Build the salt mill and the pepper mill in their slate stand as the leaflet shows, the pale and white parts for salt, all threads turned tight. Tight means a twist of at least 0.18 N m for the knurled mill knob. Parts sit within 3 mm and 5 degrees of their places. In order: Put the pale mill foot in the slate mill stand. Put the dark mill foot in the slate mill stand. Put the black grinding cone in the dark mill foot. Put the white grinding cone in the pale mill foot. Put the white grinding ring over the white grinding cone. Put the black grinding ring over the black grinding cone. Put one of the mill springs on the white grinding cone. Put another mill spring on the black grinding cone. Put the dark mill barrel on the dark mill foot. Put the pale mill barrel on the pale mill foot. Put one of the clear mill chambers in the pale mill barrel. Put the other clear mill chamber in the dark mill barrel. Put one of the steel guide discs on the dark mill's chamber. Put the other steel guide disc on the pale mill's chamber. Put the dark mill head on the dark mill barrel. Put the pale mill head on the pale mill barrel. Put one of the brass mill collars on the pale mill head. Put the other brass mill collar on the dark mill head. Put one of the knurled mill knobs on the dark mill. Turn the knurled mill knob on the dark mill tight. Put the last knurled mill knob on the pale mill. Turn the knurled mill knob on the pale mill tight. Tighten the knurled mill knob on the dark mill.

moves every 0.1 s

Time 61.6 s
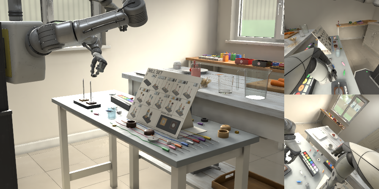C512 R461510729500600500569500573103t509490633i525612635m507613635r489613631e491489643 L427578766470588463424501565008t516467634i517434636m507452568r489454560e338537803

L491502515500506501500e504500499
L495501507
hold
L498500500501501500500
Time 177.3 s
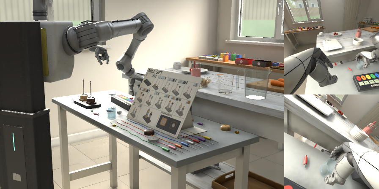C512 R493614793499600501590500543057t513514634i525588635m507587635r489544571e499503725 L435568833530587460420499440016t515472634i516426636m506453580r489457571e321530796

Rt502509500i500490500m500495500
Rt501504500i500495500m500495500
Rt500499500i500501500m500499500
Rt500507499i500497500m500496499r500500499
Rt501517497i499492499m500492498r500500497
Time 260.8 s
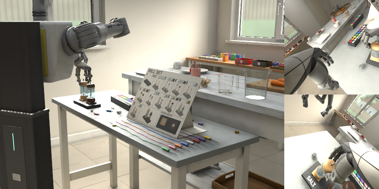C512 R407594786500600500561500579045t513519633i526580635m506580635r489547560e468508744 L390573841500600497401500485061t512488634i525411635m507411635r489456571e293524790

Rt500499500i500501500m500501500
Rt500498500i500503500m500503500
Rt499494500i500507500m500507500r500499503
Ri499507500m500507500r500499505
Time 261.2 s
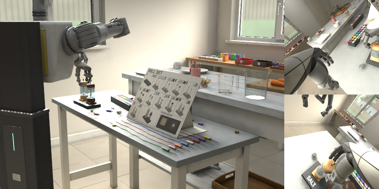C512 R407594786500600500561500580052t513516634i526584635m506584635r489547561e468508744 L390573841500600497401500485061t512488634i525411635m507411635r489456571e293524790

Rr500499506
Rr500499506
Ri500501500m501501500r500498505
R501498498r500498504
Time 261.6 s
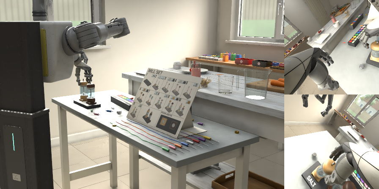C512 R407594786500600500561500580060t512512634i525589635m506589635r489545569e468508744 L390573841500600497401500485061t512488634i525411635m507411635r489456571e293524790

R504491496
R508481493
R514472492500502500500
R522468492500504500500
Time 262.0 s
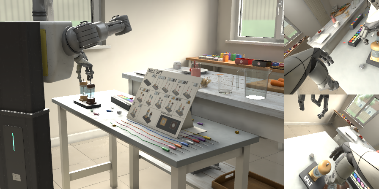C512 R409589784500600500561500579060t512512634i526589635m507589635r489543571e471503742 L390573841500600497401500485061t512488634i525411635m507411635r489456571e293524790

R532471493500507500500
R539478494499509500500
R536485496499510500500
R526489496500508500500
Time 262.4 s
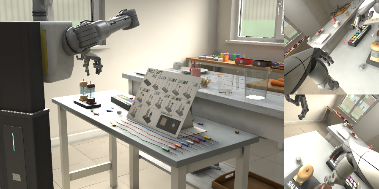C512 R424578782500600500570501571060t512512634i526589635m507589635r489543571e482496735 L390573841500600497401500485061t512488634i525411635m507411635r489456571e293524790

R514494497500505500500
hold
hold
hold
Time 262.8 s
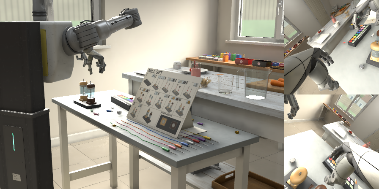C512 R428576782499600500573501568060t512512634i526589635m507589635r489543571e484496734 L389573841500600497401500485061t512488634i525411635m507411635r489456571e293524790

hold
Rt499498501i499503501m499496499
Rt499492501i497511501m498478489
Rt497484500i494515500m499463469
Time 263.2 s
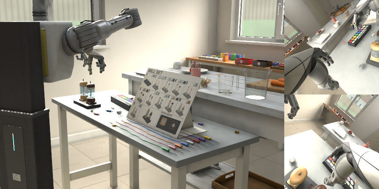C512 R428576782500600500573501568062t511507635i523597637m505573628r489543571e484496734 L390573841500600497401500485061t512488634i525411635m507411635r489456571e293524790

Rt497482499i493518498m501466454
Rt498486498i494512498m502482464
hold
Rm500499493
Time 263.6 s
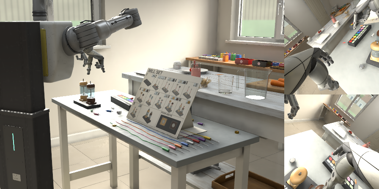C512 R428576782500600500573501568072t509490633i517612634m507546586r489543571e484496734 L390573841500600497401500485061t512488634i525411635m507411635r489456571e293524790

Rm500501495
R501498498t501504501i500499501m500501496
R510495495500506500500t501508501i500496501
R522492492500513500500t502510501i500493501
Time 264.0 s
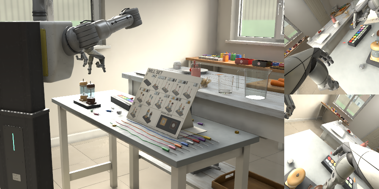C512 R430575781500600500577500564066t510496634i516609635m507547580r489543571e485495733 L390573841500600497401500485061t512488634i525411635m507411635r489456571e293524790

R539491486500516500500t502510500i500491501
R554491481500516499500t502510500i500490500
R564492477500515499500t502510496i500490499
R566493476499514500500t502510493i500490495
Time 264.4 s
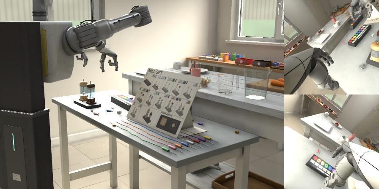C512 R453572773500600500590500544044t512510632i516595635m507547580r489543571e498493723 L390573841500600497401500485061t512488634i525411635m507411635r489456571e293524790

R566495475499513500500t503510490i500490492
R565496475499512499500t502509492i500491490
R565496475500511499500t502510495i500491493
R565496475500510500500t502508498i501491496
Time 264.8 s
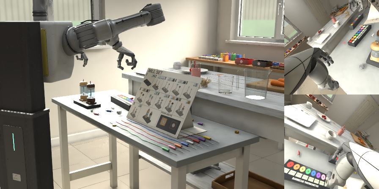C512 R481570763500600500596500529025t515522622i517581624m507547580r489543571e514491703 L390573841500600497401500485061t512488634i525411635m507411635r489456571e292524790

R565498474499510500500i501490499
R564499473499510499500i500495500
R564499472500510499500t500502500i500496500e517497452
R563500472500509499500t500503500
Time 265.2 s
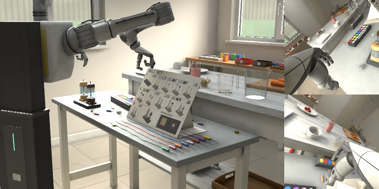C512 R508570752499600499599501514018t516526622i517574624m507547580r489543571e524490680 L390573841500600497401500485061t512488634i525411635m507411635r489456571e293524790

R562501470500509499500t499501499i501493498m500500499
R561502469500510499500t500500501i500499500m500499500
R560504467500510500500t500502500i500499500m500500501
R559506465500510500500t500502500i499503501m500500501
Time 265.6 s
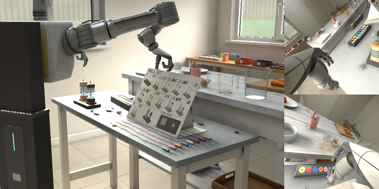C512 R531571741499600499600501502015t516527622i518571623m507547580r489543571e528491661 L390573840500600497401500485061t512488634i525411635m507411635r489456571e293524790

R557508461500510499500t500501500
R554508459500510499500i500501500e500501470
R552509456500510499500
R549510454500510499500
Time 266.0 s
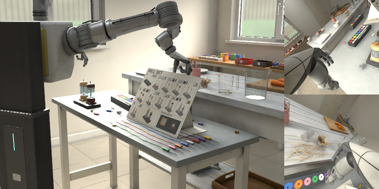C512 R557576721499600499599501486015t516528622i518573623m507547580r489543571e528492646 L390573840500600497401500485061t512488634i525411635m507411635r489456571e293524790

R546512451500509499500
R543512448500509499500
R540512445500509499500
R537512444500509500500
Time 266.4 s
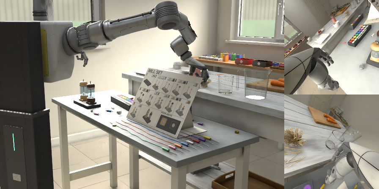C512 R574581702499600499597501475015t516528622i518573623m507547580r489543571e526493633 L390573840500600497401500485061t512488634i525411635m507411635r489456571e293524790

R535511443500508500500
R533510442500507499500
R531511440500507499500
R530512439500508499500
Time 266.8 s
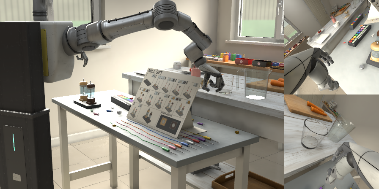C512 R589587677499600499593501464015t516528622i518573623m507547580r489543571e523492623 L390573840500600497401500485061t512488634i525411635m507411635r489456571e293524790

R529514440500508499500
R528516440500507499500
R526521442500506499500
R524527442500507499500
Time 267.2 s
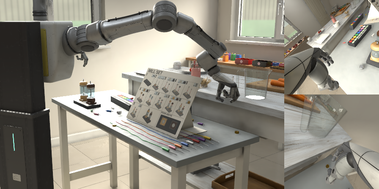C512 R602596649499600499588501453015t516528622i518573623m507547580r489543571e522494619 L390573840500600497401500485061t512488634i525411635m507411635r489456571e293524790

R521536449500507500500
R517542458500506500500e514525523
R511541473500504499500e512526522
R505532488500502498500e510524518
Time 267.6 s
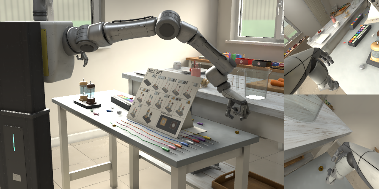C512 R609613633498600499585501447015t516528622i518573623m507547580r489543571e526502626 L390573840500600497401500485061t512488634i525411635m507411635r489456571e293524790

R499522495499502499500
R498510499
hold
R499500500
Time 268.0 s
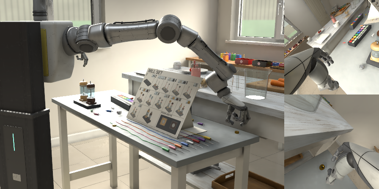C512 R609617633499600498584500445015t516528622i518573623m507547580r489543571e528507629 L390573840500600497401500485061t512488634i525411635m507411635r489456571e293524790

R499499500
hold
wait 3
R498498500
R497498501
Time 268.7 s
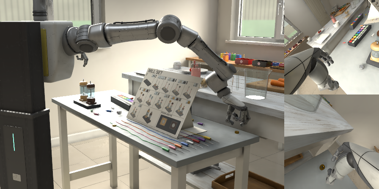C512 R609618633499600498584500446015t516528622i518573623m507547580r489543571e528507629 L390573840500600497401500485061t512488634i525411635m507411635r489456571e293524790

hold
hold
R499500500
R501507505
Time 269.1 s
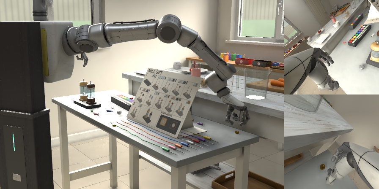C512 R609618633499600498584500445015t516528622i518573623m507547580r489543571e528507629 L390573840500600497401500485061t512488634i525411635m507411635r489456571e293524790

R503516509
R503519508
R501518504
R499514501
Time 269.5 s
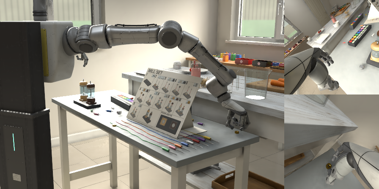C512 R610625636498600498584500446015t516528622i518573623m507547580r489543571e529514634 L390573841500600497401500485061t512488634i525411635m507411635r489456571e293524790

R498510499
R498505499
hold
R499501500
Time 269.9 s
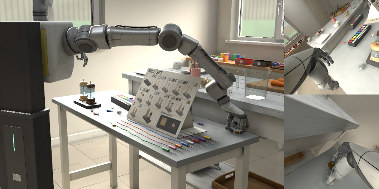C512 R610628636499600498584500445014t516529622i518572623m507547580r489543571e530516635 L390573840500600497401500485061t512488634i525411635m507411635r489456571e293524790

hold
Rt500502500
Rt501505500i500496501
hold
Rt501505500
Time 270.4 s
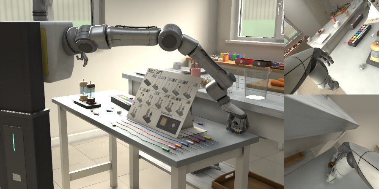C512 R610628636499600498584500445009t517533622i518570623m507547580r489543571e530516635 L390573840500600497401500485061t512488634i525411635m507411635r489456571e293524790

Rt501505500i501496501
hold
Rt501505500i501496500
Rt500502499i500498499m500500499
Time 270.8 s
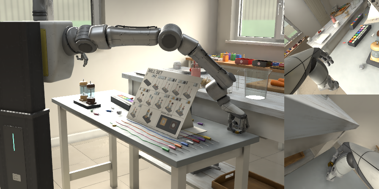C512 R610628636499600498584500445004t517536623i519568623m507547580r489543571e530516635 L390573840500600497401500485061t512488634i525411635m507411635r489456571e293524790

Rt500504498i500496498m500500497r500500497
Rm500500496
Rt500504499r500500497
Rt500504499m500500497r500500497
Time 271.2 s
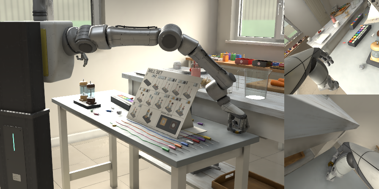C512 R610628636499600498584500445004t517537622i518567622m507547577r489543568e530516635 L390573840500600497401500485061t512488634i525411635m507411635r489456571e293524790

Rm500500497r500500497
hold
Rt500504499m500500497r500501497
hold
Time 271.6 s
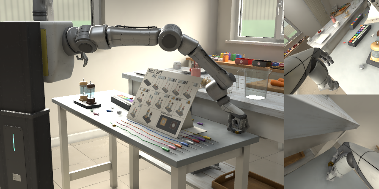C512 R610628636499600498584500445004t517537622i518567622m507547573r489544564e530516635 L390573840500600497401500485061t512488634i525411635m507411635r489456571e293524790

Rt500503499i500497500m500501498
R498499500t500502500r500501500
R498497500t500502500i500498501m500500501r500501501
R498494500i500498500r500500502
R499492500m500500502
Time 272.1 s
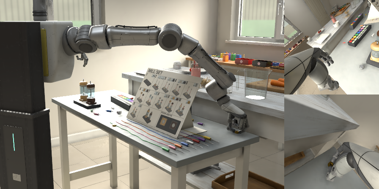C512 R610627636499600498584500445005t517536622i518568624m507547572r489545564e530515634 L390573840500600497401500485061t512488634i525411635m507411635r489456571e293524790

R499491500t500502499m500500502r500499502
hold
R498496499
Rt500501500m500500501r500500501
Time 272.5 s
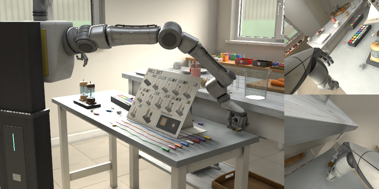C512 R610625636499600498584500446005t517536622i518568624m507547574r489544566e530514634 L390573840500600497401500485061t512488634i525411635m507411635r489456571e293524790

hold
hold
R499492499
R499486500
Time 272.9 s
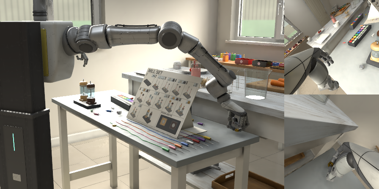C512 R610625636499600498584500446005t517536622i518568623m507547575r489544567e529513633 L390573840500600497401500485061t512488634i525411635m507411635r489456571e293524790

R499482500
R497480501
R494472507500499500500
R489465515500498500500
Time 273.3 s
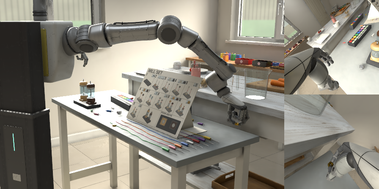C512 R610616637499600498584500446005t517536622i518568623m507547575r489544567e528506630 L390573840500600497401500485061t512488634i525411635m507411635r489456571e293524790

R482464525500497500500
R476466534500497501500
R473472539500497501500
R472476542500497500500
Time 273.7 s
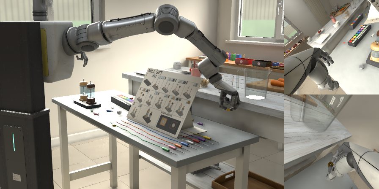C512 R601602650499600498586500450005t517536622i518568623m507547575r489544567e524496624 L390573840500600497401500485061t512488634i525411635m507411635r489456571e293524790

R471480543500496500500
R470482544500496501500
R469485544500496501500
R469486544500496501500
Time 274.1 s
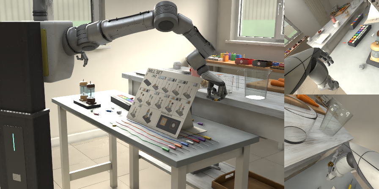C512 R589595669500600498589500454005t517536622i518568623m507547575r489544567e524494624 L390573840500600497401500485061t512488634i525411635m507411635r489456571e293524790

R470487545501496501500m500500501
R470488545500496501500
R469489545500495500500e506499523
R468490544500495500500e506498526
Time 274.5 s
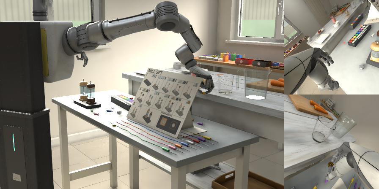C512 R578591685499600498591500459005t517536622i518568623m507547575r489544567e525493630 L390573840500600497401500485061t512488634i525411635m507411635r489456571e293524790

R468490544500495500500
R469491543500495501500
R469491544500495501500
R467492543500495500500
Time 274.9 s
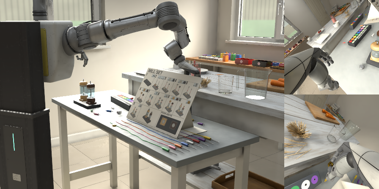C512 R564587707499600498594500467005t517536622i518568623m507547575r489544567e528493641 L390573840500600497401500485061t512488634i525411635m507411635r489456571e293523790

R466492542500495500500
R467493539500495500500
R473494532500495501500e500498531
R479496522500496501500e499497524
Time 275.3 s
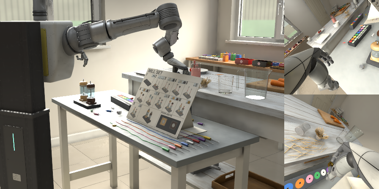C512 R551584723499600498597500474005t517536622i518568623m507547575r489544567e528493653 L390573841500600497401500485061t512488634i525411635m507411635r489456571e293524790

R488497511e500500513
hold
hold
R500499499
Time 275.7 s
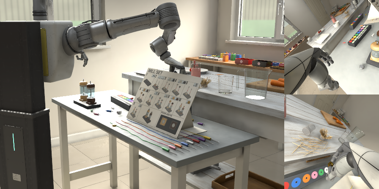C512 R548584726499600498597500476005t517536622i518568623m507547575r489544567e528493656 L390573840500600497401500485061t512488634i525411635m507411635r489456571e293523790

hold
hold
R491498509500498500500
R481496519500497500500
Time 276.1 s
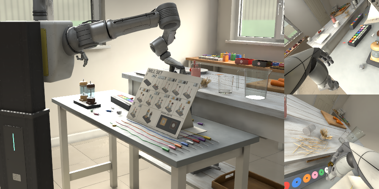C512 R547584728499600498597501477005t517536622i518568623m507547575r489544567e528493657 L390573840500600497401500485061t512488634i525411635m507411635r489456571e293523790

R469495529500495499500
R462495534500493499500
R457496536500493500500
R454496534500493500500
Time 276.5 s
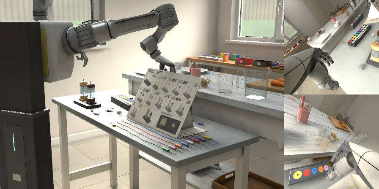C512 R533582741500600498599500485005t517536622i518568623m507547575r489544567e527494670 L390573841500600497401500485061t512488634i525411635m507411635r489456571e293523790

R453496532501492500500e490499540
R452496530501491500500
R451496527500492501500
R449497525500492501500
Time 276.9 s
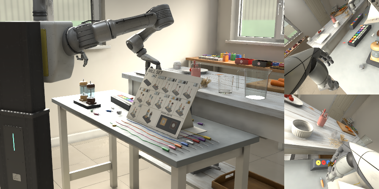C512 R513581755500600498600500497005t517536622i518568623m507547575r489544567e523493686 L390573840500600497401500485061t512488634i525411635m507411635r489456571e293524790

R448498523500491500500
R448498522500491500500
R447498520500491501500
R446498518500491501500e476499538
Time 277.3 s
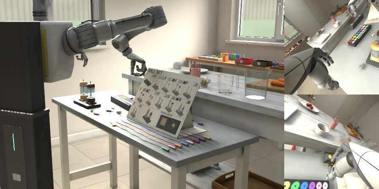C512 R491580765500600498600500510005t517536622i518568623m507547575r489544567e515494702 L390573841500600497401500485061t512488634i525411635m507411635r489456571e293524790

R446498516500491500500e474500538
R446498515500491500500e473502536
R446498514500491501500
R446499513500490501500
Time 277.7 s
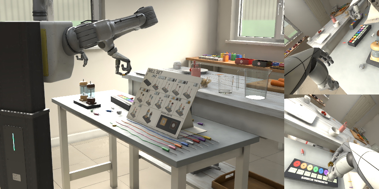C512 R468580772500600498597500523005t517536622i518568623m507547575r489544567e504494718 L390573841500600497401500485061t512488634i525411635m507411635r489456571e293524790

R445499512501489500500
R445499511501489500500
R445500510500489501500
R445500510500488501500
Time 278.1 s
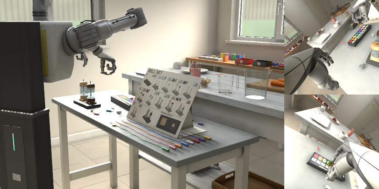C512 R444580777501600498592500538005t517536622i518568623m507547575r489544567e489496731 L390573841500600497401500485061t512488634i525411635m507411635r489456571e293524790

R445500509501487501500
R446501508501485500500
R449502507500483500500
R454503506500482501500
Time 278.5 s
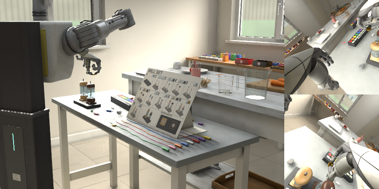C512 R421581781502600498582500557005t517536622i518568623m507547575r489544567e473497740 L390573841500600497401500485061t512488634i525411635m507411635r489456571e293524790

R467503504501483501500
R481503501501485501500
R492502499500490501500
R498501499500495501500
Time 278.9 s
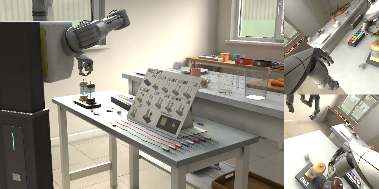C512 R411582783502600498569500572005t517536622i518568623m507547575r489544567e468497742 L390573841500600497401500485061t512488634i525411635m507411635r489456571e293524790

hold
hold
hold
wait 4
R501499497
